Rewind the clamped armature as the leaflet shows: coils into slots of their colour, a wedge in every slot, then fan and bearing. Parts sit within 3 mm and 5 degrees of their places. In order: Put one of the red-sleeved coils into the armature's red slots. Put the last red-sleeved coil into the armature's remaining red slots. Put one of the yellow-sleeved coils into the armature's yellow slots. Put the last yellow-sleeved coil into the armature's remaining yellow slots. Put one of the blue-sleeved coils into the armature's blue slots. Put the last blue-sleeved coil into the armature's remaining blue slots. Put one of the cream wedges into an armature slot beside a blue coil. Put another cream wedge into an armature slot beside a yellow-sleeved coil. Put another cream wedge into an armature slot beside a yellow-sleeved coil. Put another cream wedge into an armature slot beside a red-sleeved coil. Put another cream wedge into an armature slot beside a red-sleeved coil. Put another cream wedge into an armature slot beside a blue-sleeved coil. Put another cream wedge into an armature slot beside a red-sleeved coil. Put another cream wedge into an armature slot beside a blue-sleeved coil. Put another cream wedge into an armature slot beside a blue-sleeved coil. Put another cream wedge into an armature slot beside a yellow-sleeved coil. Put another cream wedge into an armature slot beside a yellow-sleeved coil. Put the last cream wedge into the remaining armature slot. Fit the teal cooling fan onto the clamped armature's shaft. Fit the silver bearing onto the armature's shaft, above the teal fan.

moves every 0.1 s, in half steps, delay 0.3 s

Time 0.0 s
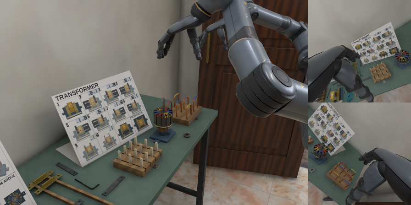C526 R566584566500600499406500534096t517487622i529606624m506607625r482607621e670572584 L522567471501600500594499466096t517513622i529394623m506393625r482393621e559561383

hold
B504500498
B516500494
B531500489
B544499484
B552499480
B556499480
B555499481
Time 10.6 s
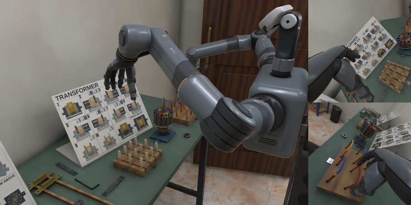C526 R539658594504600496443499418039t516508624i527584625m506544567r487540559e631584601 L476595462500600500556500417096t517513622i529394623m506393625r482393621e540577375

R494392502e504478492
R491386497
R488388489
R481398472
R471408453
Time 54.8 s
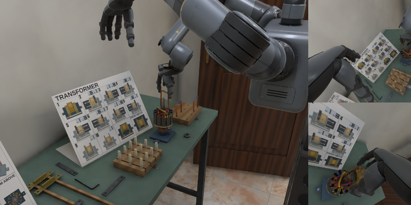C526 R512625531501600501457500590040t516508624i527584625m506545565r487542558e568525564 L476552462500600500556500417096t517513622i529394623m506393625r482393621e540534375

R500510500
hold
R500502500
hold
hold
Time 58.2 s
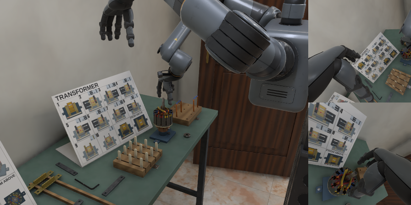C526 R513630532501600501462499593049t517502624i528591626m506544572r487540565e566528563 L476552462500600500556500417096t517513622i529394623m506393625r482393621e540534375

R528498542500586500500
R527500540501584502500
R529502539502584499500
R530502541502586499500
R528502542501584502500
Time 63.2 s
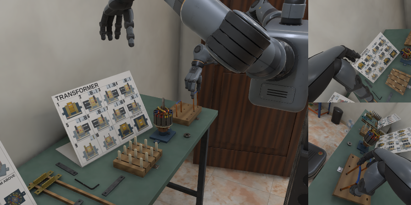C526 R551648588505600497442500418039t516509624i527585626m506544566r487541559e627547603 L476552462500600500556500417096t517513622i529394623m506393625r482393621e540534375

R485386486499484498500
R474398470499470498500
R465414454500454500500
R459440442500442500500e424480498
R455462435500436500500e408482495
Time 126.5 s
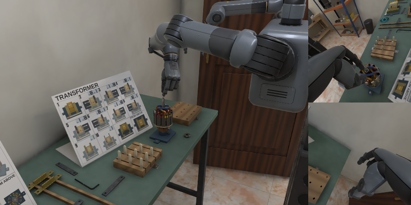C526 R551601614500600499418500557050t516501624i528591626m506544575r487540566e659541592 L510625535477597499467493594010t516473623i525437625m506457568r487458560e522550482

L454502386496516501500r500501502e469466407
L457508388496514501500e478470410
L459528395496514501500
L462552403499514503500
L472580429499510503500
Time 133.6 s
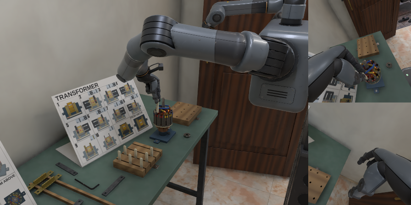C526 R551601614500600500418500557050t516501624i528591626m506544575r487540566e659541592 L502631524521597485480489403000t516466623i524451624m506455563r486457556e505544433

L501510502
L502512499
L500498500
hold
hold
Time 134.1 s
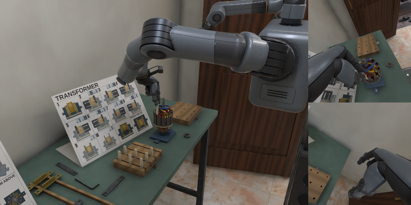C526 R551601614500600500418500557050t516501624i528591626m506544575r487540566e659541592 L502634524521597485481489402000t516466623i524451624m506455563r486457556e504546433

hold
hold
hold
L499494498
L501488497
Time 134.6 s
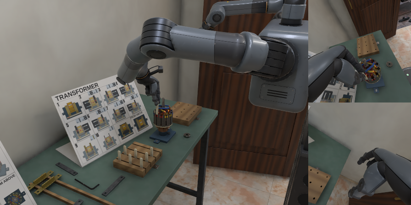C526 R550601614500600500418500557050t516501624i528591626m506544575r487540566e659541592 L502634524521597485481489402000t516466623i524451624m506455563r486457556e504545433

L502488499
L500492500
hold
hold
hold
hold
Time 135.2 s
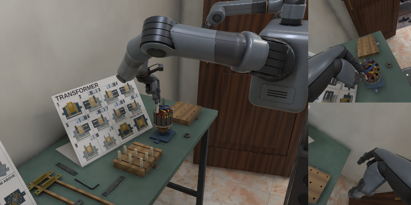C526 R550601614500600500418500557050t516501624i528591626m506544575r487540566e659541592 L502632524521597485480489403000t516466623i524451624m506455563r486457556e505544433

L502502499501500497500
L502504499
L499508498502500499500
L497512499
L500512500
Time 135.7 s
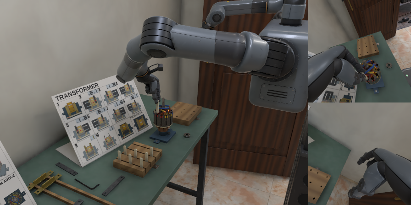C526 R550601614500600500418500557050t516501624i528591626m506544575r487540566e659541592 L502632524523596486480490402000t516466623i524451624m506455563r486457556e505545433

L502510499
L502512499
L500512500
L500510500
L500510500
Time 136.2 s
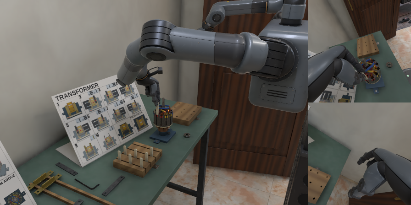C526 R550601614500600500418500557050t516501624i528591626m506544575r487540566e659541592 L502635524522596486480491402000t516466623i524451624m506455563r486457556e504547432

L500512500
L500512500
L500510500
L500508500
hold
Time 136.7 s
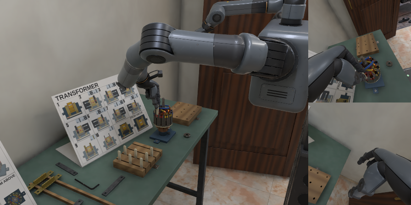C526 R550601614500600500418500557050t516501624i528591626m506544575r487540566e659541592 L502638524523596486480491402000t516466623i524451624m506455563r486457556e504549433

hold
hold
Lt502495499i500501500
Lt500499500i500500501
Lt500501500i500499500
L500496500t500502500
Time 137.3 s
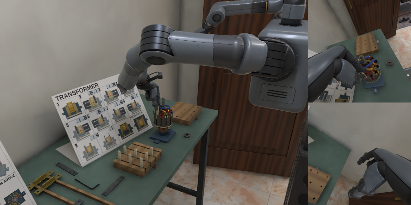C526 R550601614500600500418500557050t516501624i528591626m506544575r487540566e659541592 L502639524522596486480491402000t516466623i524451624m506455563r486457556e504550433

L500482500t500503500i500499501
L501464496t500503500i500498501
L497444478500498500500t500507500i501491501m500501503r500501503
L493436456500492500500t501511500i502482501m500501507r500502506
L487470424502486499500t500508500m500502507r500502507
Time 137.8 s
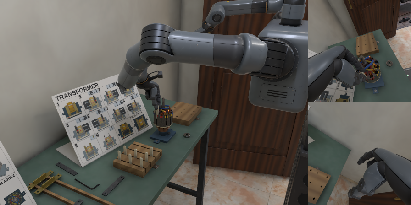C526 R550601614500600500418500557050t516501624i528591626m506544575r487540566e659541592 L502638524522596486480491402000t516468623i524449625m506455563r486457556e504549433

L483514397501482497500t501502500i501493498m500500507r500501506
L479540385501480497500t500498500m500500505r500501504
L480550387501480497500t500496500r500500503
L483560397502480499500r500500502
L485570410500482500500
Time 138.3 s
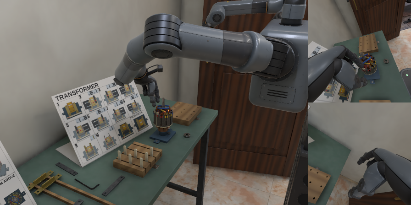C526 R551601614500600499418500557050t516501624i528591626m506544575r487540566e659541592 L500629509524597490490492401017t517478623i525432626m506457571r487459563e507541416

L489578432500488500500
L493578458500494500500m500500501
L493562479500496500500
L496536495
L500516500
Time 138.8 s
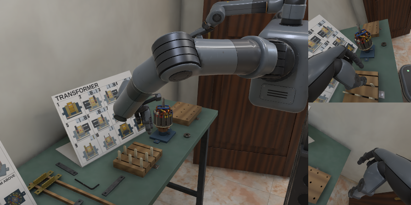C526 R551601614500600500418500557050t516501624i528591626m506544575r487540566e659541592 L495646483526597495507493400012t517474623i525433625m506457574r487460567e514549397

hold
hold
hold
L506510498t500498500i500504500
L512522498t500495500i499506500
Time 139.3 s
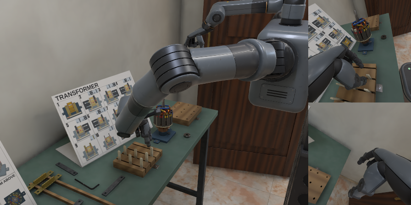C526 R551601614500600500418500557050t516501624i528591626m506544575r487540566e659541592 L495656480526597496508493401012t517474623i525433625m506457575r487460567e513554397

L512532498i499506500
L508534500502500499500t500496500i499507500
L504526501t500496500i499507499
L500516500t500496500i499507499
Lt500496500i499506500
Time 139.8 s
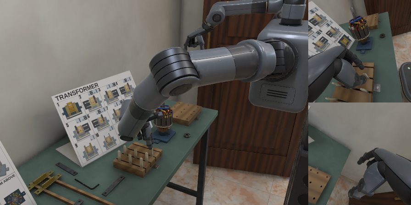C526 R550601614500600500418500557050t516501624i528591626m506544575r487540566e659541592 L496660480526596496508493401006t517470624i525439625m506457575r487460567e513557397

L500502500t500496500i500504500
Lt500495500
Lt500498499i499504498
Lt501495498i499508497m500500498r500500498
Lt501493497i499510496m500500497r500500497
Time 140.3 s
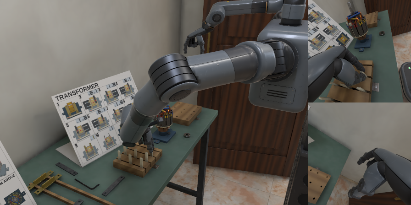C526 R550601614500600500418500557050t516501624i528591626m506544575r487540566e659541592 L497664480526596496508494401000t517465624i524447626m506457575r487460567e512560398

L500498500i499509497m500500497r500500497
L502486499m500500497r500500497
L501472497t502493498m500500497r500500497
L499448498i499507497m500500497r500500497
L500424500
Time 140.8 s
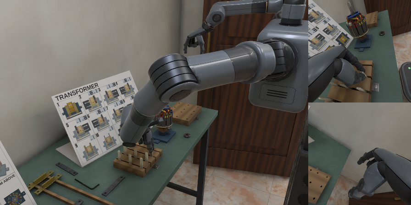C526 R550601614500600500418500557050t516501624i528591626m506544575r487540566e659541592 L497664480526596496508494401000t516464623i524449625m506457572r487460564e512560398

L501398502500502500500m500500497r500500497
L500384508500506500500
L501384525497518499500m500500497r500499498e509444503
L503392543497530499500e492456530
L503416564499544498500m500499498r500499499e472470559
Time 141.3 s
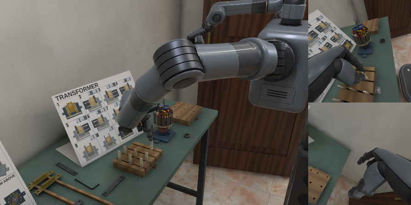C526 R550601614500600500418500557050t516501624i528591626m506544575r487540566e659541592 L497647480526597497508495400000t516464623i524449625m506456568r487460560e516549394

L502440581499556498500e456488587
L503464591498562501500
L506484594498564501500m500499499r500499499
L506494594500564500500
L506500594500564500500
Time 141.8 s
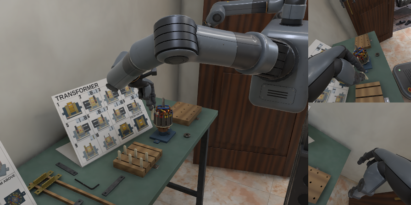C526 R550601614500600500418500557050t516501624i528591626m506544575r487540566e659541592 L497621493523597488475494403000t516464623i524449625m506456565r487458557e512539405

L508502594500564500500
L508506592500564500500
L506518580501554502500
L506528567501544502500
L504530539501528502500
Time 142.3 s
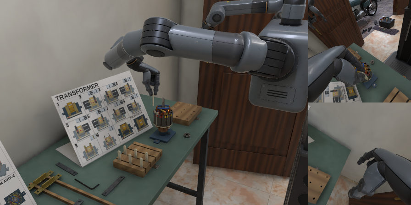C526 R550601614500600500418500557050t516501624i528591626m506544575r487540566e659541592 L499619519512596477423494436000t516464623i524449625m506455564r486457556e505547442

L502528512
L498516501501502502500
hold
hold
hold
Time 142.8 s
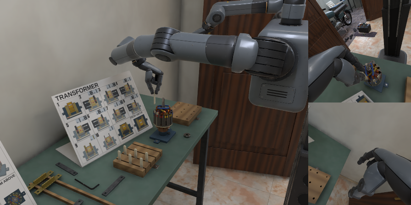C526 R551601614500600499418500557050t516501624i528591626m506544575r487540566e659541592 L500626534504597474406494466000t516464623i524449625m506455564r486457556e511558466

L500500500
hold
L501502497
L504502499502498499500
L504504501
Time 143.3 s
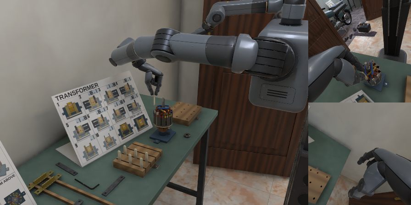C526 R550601614500600500418500557050t516501624i528591626m506544575r487540566e659541592 L500626533503597474406494466000t516464623i524449625m506455564r486457556e511558467

L503508501
L500512500
L499512498
L499512498
L500510500
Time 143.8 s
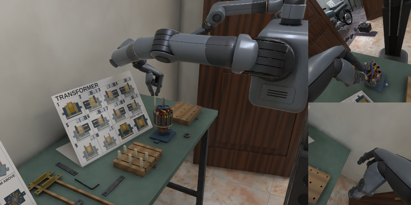C526 R550601614500600500418500557050t516501624i528591626m506544575r487540566e659541592 L500628533504597475406494465000t516464623i524449625m506455564r486457556e511558466

L502510499
L502510499
L500512500
L500512500
L500510500
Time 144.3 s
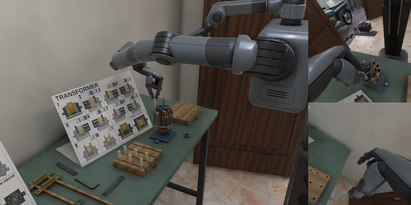C526 R550601614500600500418500557050t516501624i528591626m506544575r487540566e659541592 L500631533504597475406494465000t516464623i524449625m506455564r486457556e511560466

L500510500
L500512500
L500512500
L500510500t503492498
L500510500
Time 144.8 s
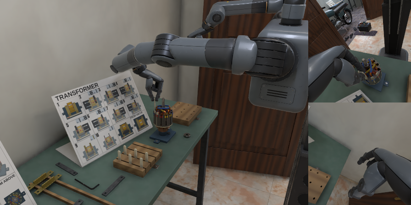C526 R550601614500600500418500557050t516501624i528591626m506544575r487540566e659541592 L500634533504597475406495465000t516464623i524449625m506455564r486457556e511562467

L500512500
L502512499
L502510499
L499504498
hold
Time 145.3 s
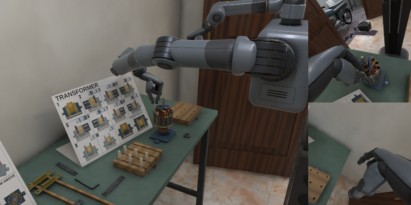C526 R550601614500600500418500557050t516501624i528591626m506544575r487540566e659541592 L500637533504597475406495465000t517464623i524449625m506455564r486457556e512565468

hold
hold
L500498500t501495499i499504499
Lt500499500i500501500
Lt500501500i500500499
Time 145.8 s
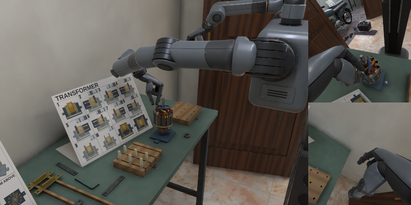C526 R550601614500600500418500557050t516501624i528591626m506544575r487540566e659541592 L500638533504597475406494465000t517464623i524449625m506455564r486457556e512565468

L500496500t500502500i500499500
L500482500t500502500i500494501
L499466496500498500500t501501499i501495500
L491446484500488500500t501506499i502485500m500501503r500501503
L479438467500476500500t500509500i501485499m500501507r500502506
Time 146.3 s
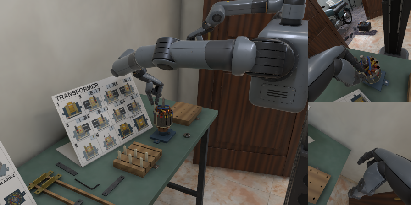C526 R550601614500600500418500557050t516501624i528591626m506544575r487540566e659541592 L500637533504597475406494465000t516467624i524450625m506455564r486457556e512565468

L464464444500460500500t500506501i501489500m500502507r500502507e471456413
L452500425499446498500m500500507r500501506e474470395
L445520417499440498500r500500504e480488389
L445526417499440498500m500500503e490494392
L447526416500440500500
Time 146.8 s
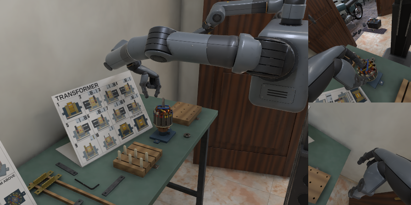C526 R551601614500600499418500557050t516501624i528591626m506544575r487540566e659541592 L493627522510597477421494439013t517475624i525433625m506457572r487460564e505553449

L450526419500442500500m500500501r500500501
L447528418500442500500
L450534419500444500500
L451546423500444500500
L455558430500450500500
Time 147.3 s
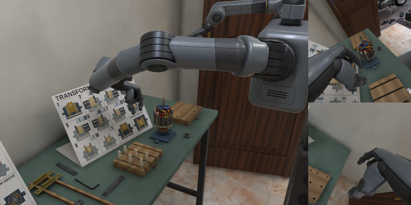C526 R550601614500600500418500557050t516501624i528591626m506544575r487540566e659541592 L480634502521597484461493408013t517474624i525433625m506456575r487460566e504552426

L466570446500462500500
L479572467500476500500
L489556485500488500500
L496534495
L500514500
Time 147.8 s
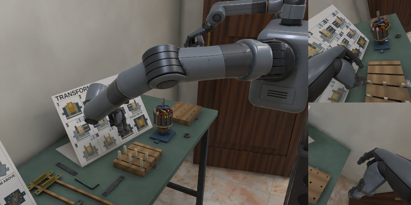C526 R550601613500600500418500557050t516501624i528591626m506544575r487540566e659541592 L469649484526596495505493400013t517474624i525433625m506456575r487460567e507557409

hold
hold
L500500500
L500502500t500496500i500503500
L506512498t500493500i499506500
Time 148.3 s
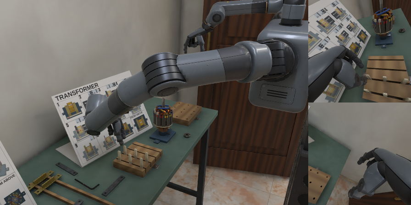C526 R550601614500600500418500557050t516501624i528591626m506544575r487540566e659541592 L468656483526596496508493401013t517474624i525433625m506456575r487460567e507562409

L512522498502500499500
L512530498t500494500i499506500
L506532498t500494500i499506500
L502528499t500494500i499506500
L500516500t500494499i499507499
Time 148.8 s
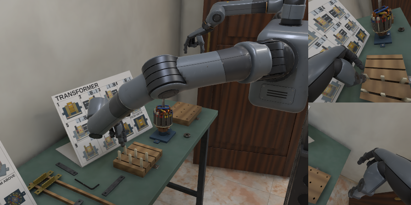C526 R550601614500600500418500557050t516501624i528591626m506544575r487540566e659541592 L470659483526596496508494401004t517468624i525439625m506456575r487460567e507564409

L500506500501500502500t500494499i499506499
Lt501496498i500505498m500500499
L502500499t501492497i499507497m500500497r500500497
Li499508497
Lm500500497r500500497
